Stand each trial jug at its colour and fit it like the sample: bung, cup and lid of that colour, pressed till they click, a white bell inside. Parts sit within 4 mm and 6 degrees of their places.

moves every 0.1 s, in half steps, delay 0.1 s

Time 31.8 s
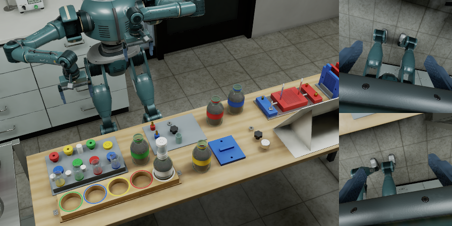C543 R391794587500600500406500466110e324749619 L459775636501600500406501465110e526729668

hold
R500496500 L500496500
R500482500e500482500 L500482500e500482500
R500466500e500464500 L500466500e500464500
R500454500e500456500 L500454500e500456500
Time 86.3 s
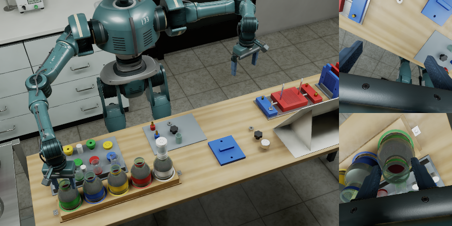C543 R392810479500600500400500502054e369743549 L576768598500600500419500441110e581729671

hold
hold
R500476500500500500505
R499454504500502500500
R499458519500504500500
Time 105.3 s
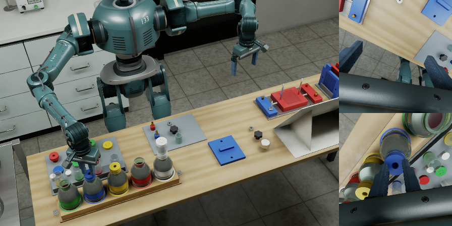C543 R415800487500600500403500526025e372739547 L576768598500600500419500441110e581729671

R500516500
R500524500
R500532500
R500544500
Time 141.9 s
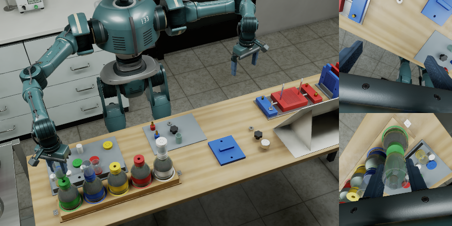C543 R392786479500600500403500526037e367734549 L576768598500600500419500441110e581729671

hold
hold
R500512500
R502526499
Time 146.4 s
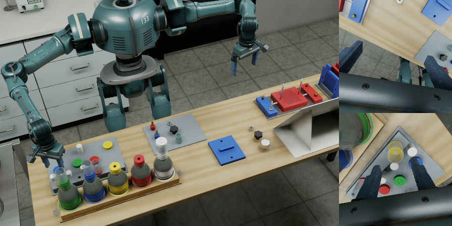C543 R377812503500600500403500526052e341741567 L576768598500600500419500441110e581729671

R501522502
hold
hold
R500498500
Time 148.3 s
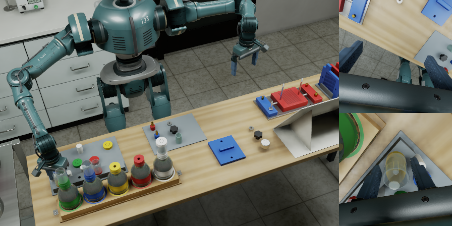C543 R377830502500600500403500526052e345747564 L576768598500600500419500441110e581729671

R500500500500500500476
hold
hold
hold
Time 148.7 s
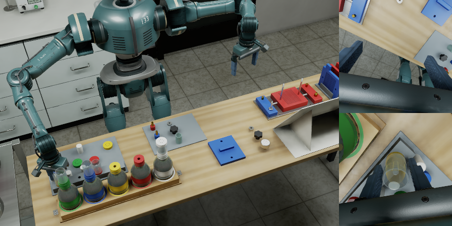C543 R377830502500600500403500526040e345747564 L576768598500600500419500441110e581729671

hold
hold
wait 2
R500472500
R502442501
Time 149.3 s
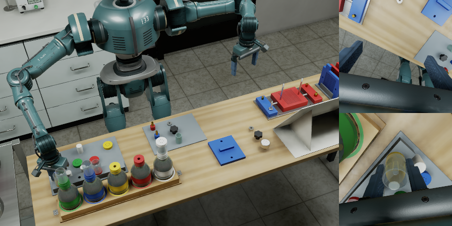C543 R377829502500600500403500526037e345747564 L576768598500600500419500441110e581729671

R521428500
R544428500
R566428499
R581428499
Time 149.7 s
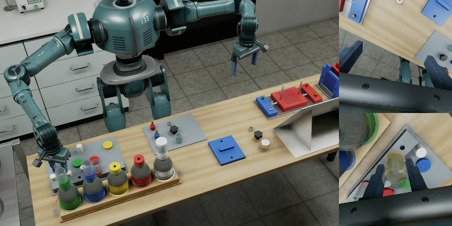C543 R383814502500600500403500526037e344743564 L576768598500600500419500441110e581729671

R587430499e537480467
R589432498e542480466
R592436495e550482463
R594440495e555482464
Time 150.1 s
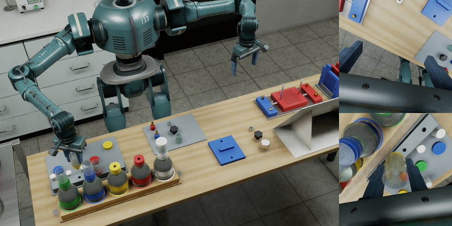C543 R403799502500600500403500526037e351739558 L576767598500600500419500441110e581729671

R595444491e568484461
R598450486e575480463
R600464481
R596478478
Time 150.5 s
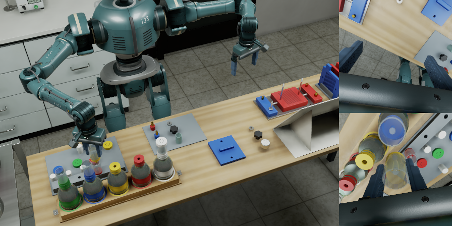C543 R424787499500600500403500526037e366735549 L576768598500600500419500441110e581729671

R577492479
R553502483
R526504491
R508502498
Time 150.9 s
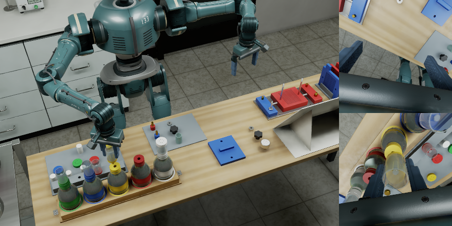C543 R439786495500600500403500526037e383734544 L576768598500600500419500441110e581729671

R500502500
hold
R500502500
R500514500
R500526500
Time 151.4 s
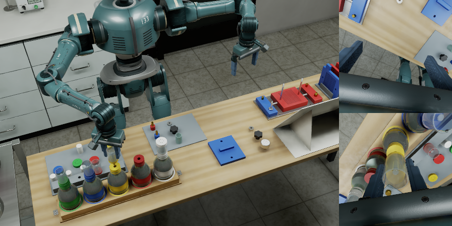C543 R439786495500600500403500526037e383735544 L576768598500600500419500441110e581729671

R499532498
R502534499
R500536500
R500536500
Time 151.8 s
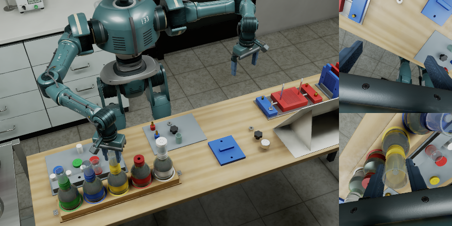C543 R439793495500600500403500526037e384738544 L576768598500600500419500441110e581729671

R500534500
R500542500
R500544500
hold
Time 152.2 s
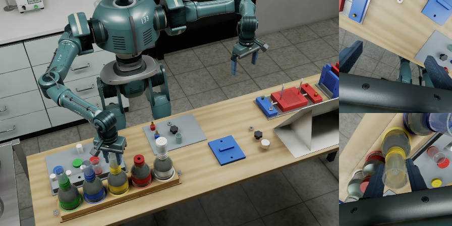C543 R439795495500600499403500526037e384739544 L575767599500600499419500441110e581729671

hold
hold
R500528500
R500516500
R500506500
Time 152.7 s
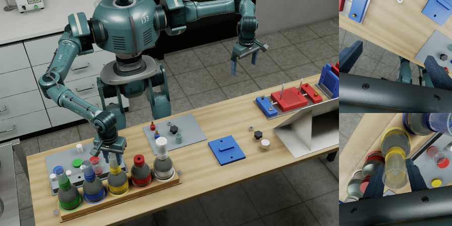C543 R439795495500600500403500526037e384739544 L576768599500600500419500441110e581729671

R500498500
R500496500
hold
hold
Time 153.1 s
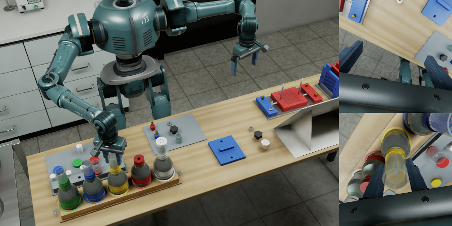C543 R439795495500600500403500526037e383739544 L576767598500600500419500441110e581729671

R500496500500500500510
R500496500500500500508
R500496500
hold
R500484500500500500504e501486498
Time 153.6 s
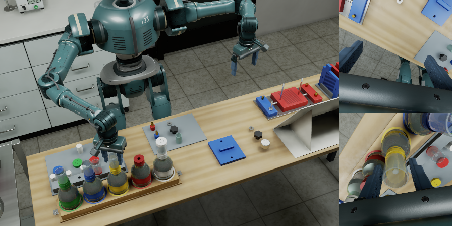C543 R439795495500600500403500526047e383739544 L576767598500600500419500441110e581729671

R500456500e499474498
R495442504500500500507e492468500
R487444512e480474503
R467464530
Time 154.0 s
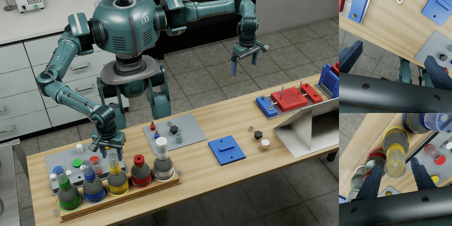C543 R439787495500600500403500526052e383734544 L576768598500600500419500441110e581729671

R442488553
R429518565
R430550563
R443578551
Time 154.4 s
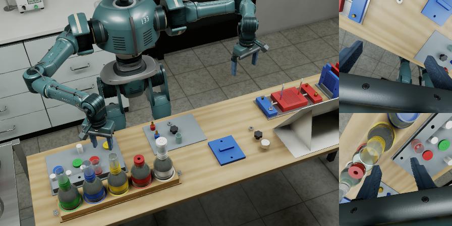C543 R426785507500600500403500526052e363735550 L575767598500600500419500441110e581729671

R454596537
R464602528e463530525
R470604525e474528520
R478588518e483526515
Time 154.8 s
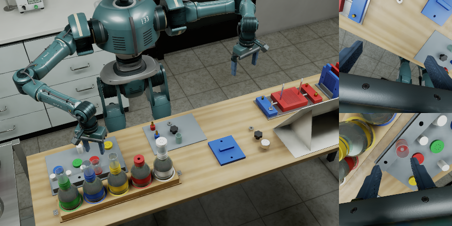C543 R417806515500600500403500526052e354742556 L576767598500600500419500441110e581729671

R489568511e494522508
R495542505
R498518501
hold
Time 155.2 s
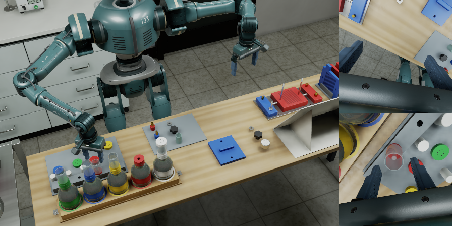C543 R414818517500600500403500526052e354746557 L576768598500600500419500441110e581729671

R500500500
hold
hold
R501518498
R503538495
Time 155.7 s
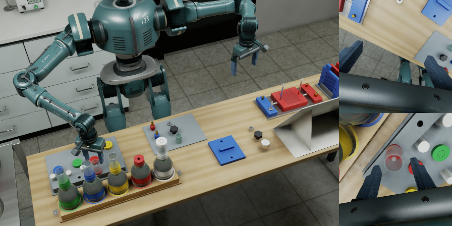C543 R414819517500600500403500526052e354746557 L576768598500600500419500441110e581729671

R503542497
R504536499
R499530498
R500524500
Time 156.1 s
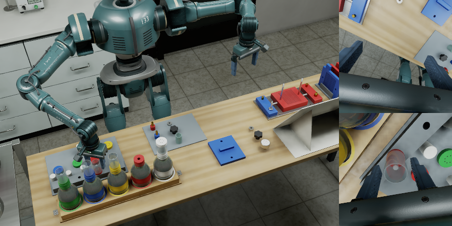C543 R415828516500600500403500526052e356750556 L576768598500600500419500441110e581729671

R500514500
hold
hold
R500500500499500498475
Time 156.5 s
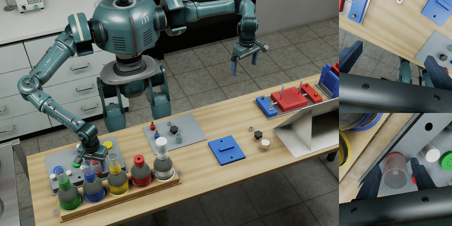C543 R415830516500600500403500526052e357751556 L576768598500600500419500441110e581729671

hold
R500500500500500500500
hold
hold
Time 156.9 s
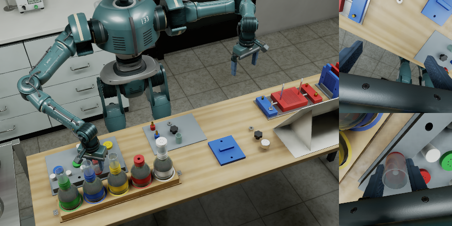C543 R415830516500600500403500526037e357751556 L576768598500600500419500441110e581729671

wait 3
R500468500
R502434499
R512410497
R528402495e507462488
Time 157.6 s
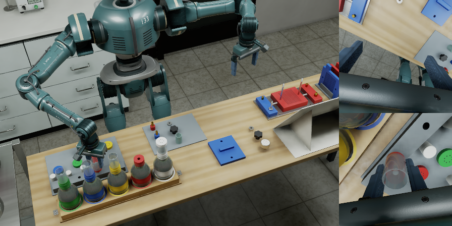C543 R415823516501600500403501526037e355748557 L576768598500600500419500441110e581729671

R551404488e532464475
R568414483e551470467
R580424480501500502500
R585432479
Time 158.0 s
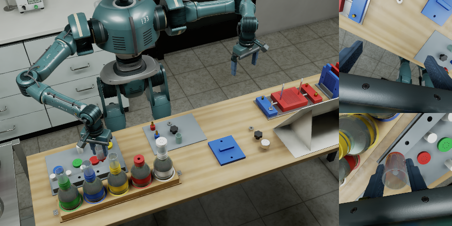C543 R427801513500600500403500526037e365740550 L576768598500600500419500441110e581729671

R591438477
R593444475
R595458474
R595474476
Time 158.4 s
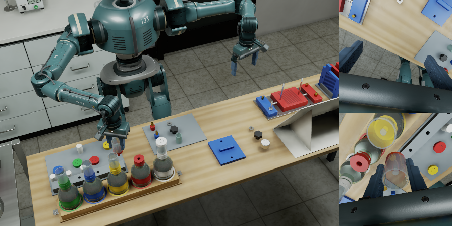C543 R447788508500600500403500526037e385735544 L576768598500600500419500441110e581729671

R577490479
R553502483
R526504491
hold
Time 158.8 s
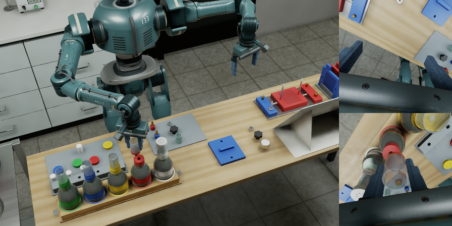C543 R462786504500600500403500526037e399735543 L576768598500600500419500441110e581729671

hold
hold
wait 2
R500502500
hold
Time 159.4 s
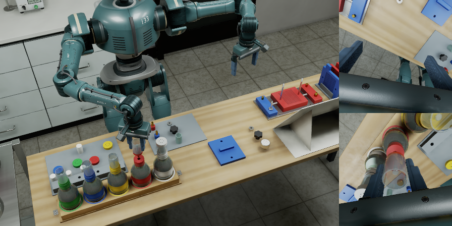C543 R462786503500600500403500526037e399735543 L576768598500600500419500441110e581729671

hold
hold
R499514498e498496501
R501528498e499506502
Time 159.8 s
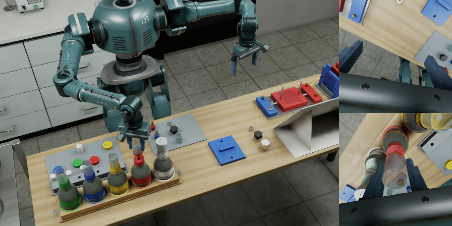C543 R462787503500600500403500526037e399735543 L576768598500600500419500441110e581729671

R500534500
R501534502
R500536500
R502536499
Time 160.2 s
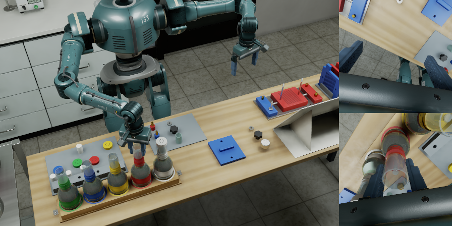C543 R462795503500600500403500526037e399738543 L576768598500600500419500441110e581728671

R500534500
R500540500
R500542500
hold
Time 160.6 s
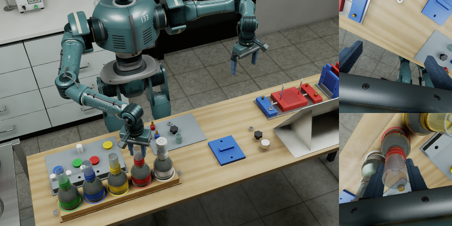C543 R462796503500600500403500526037e400739544 L575767599500600500419500441110e581728672

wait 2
R499530498
R499516498
R500506500
R500498500
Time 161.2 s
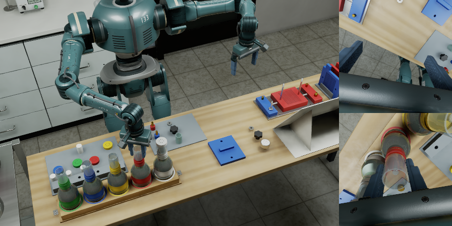C543 R462796503500600500403500526037e400739544 L575768598500600500419500441110e581728672

R500496500
hold
hold
R500496500500500500510
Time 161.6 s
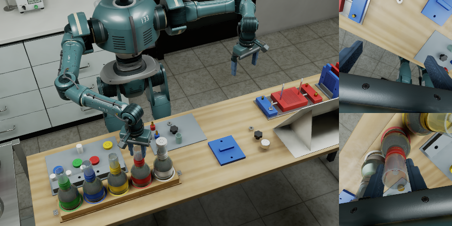C543 R462796503500600500403500526037e399739544 L576767598500600500419500441110e581728671

R500496500500500500509
hold
hold
R500486500500500500505
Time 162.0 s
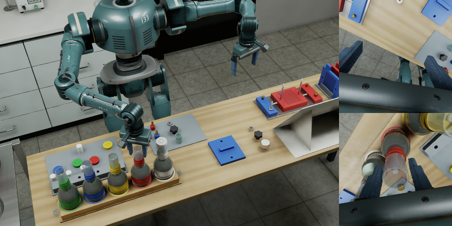C543 R462795503500600500403500526046e399739544 L576767598500600500419500441110e581728671

R500458500
R497444503500500500491e493470498
R488448508e481470499
R467464522
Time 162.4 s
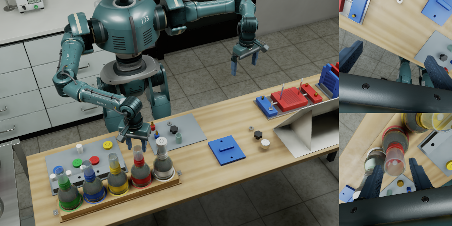C543 R462786504500600500403500526043e399735543 L576768598500600500419500441110e581728671

R438480540
R417498552
R408508558500500500500
R408524558
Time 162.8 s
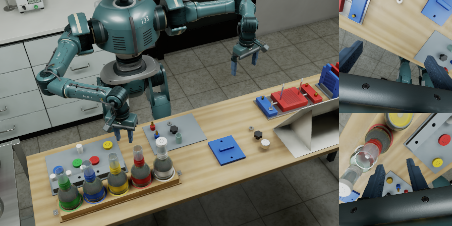C543 R445783514500600499403501526039e377734545 L575767598500600500419500441110e581729671

R413542553e405514532
R418558547e416514535
R425570543
R429576542
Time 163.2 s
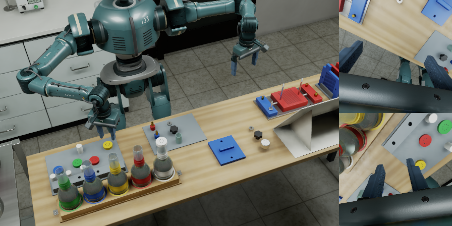C543 R427795525500600499403500526039e358738553 L576768598500600500419500441110e581729671

R431576542
R431574544
R432572546
R428570547
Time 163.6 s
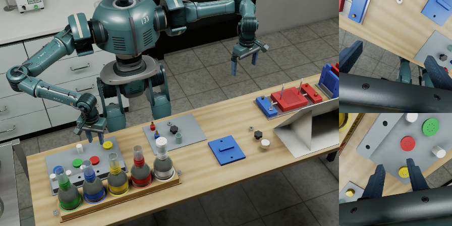C543 R412811535500600500403500526039e344742563 L576768598500600500419500441110e581729671

R426566549
R427564551
R428558549
R437548542
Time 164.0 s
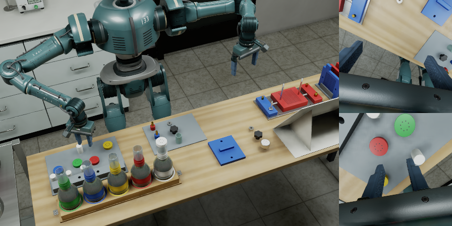C543 R396825546500600500403500526039e333743576 L576768598500600500419500441110e581729671

R453538534
R474524520
R490510509
hold
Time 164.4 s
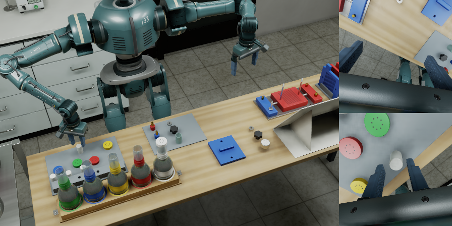C543 R389830551500600500403500525039e330742581 L576768598500600500419500441110e581729671

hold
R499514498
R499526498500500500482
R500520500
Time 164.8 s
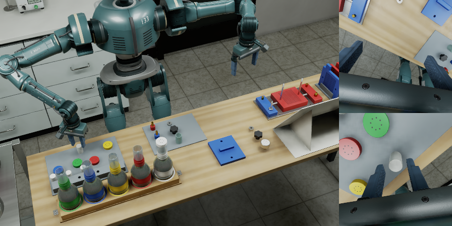C543 R389832551500600500403500525038e330742581 L576768598500600500419500441110e581729671

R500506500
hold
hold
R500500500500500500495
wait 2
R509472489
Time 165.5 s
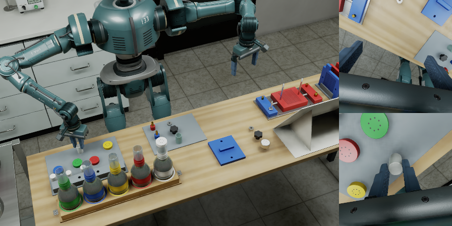C543 R389834551500600500403500525024e331743580 L576768598500600500419500441110e581729671

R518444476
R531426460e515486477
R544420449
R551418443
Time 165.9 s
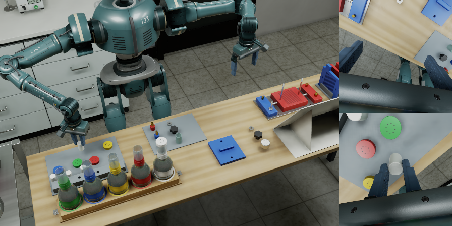C543 R394821544500600500403500526025e332741578 L576767598500600500419500441110e581729671

R552418440
R552420440
R552422440
R554422440
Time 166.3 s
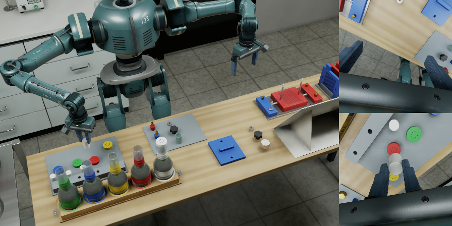C543 R407801530500600500403500526024e342739565 L576768598500600500419500441110e581729671

R555424437
R557426437e563474450
R559428436
R561430434
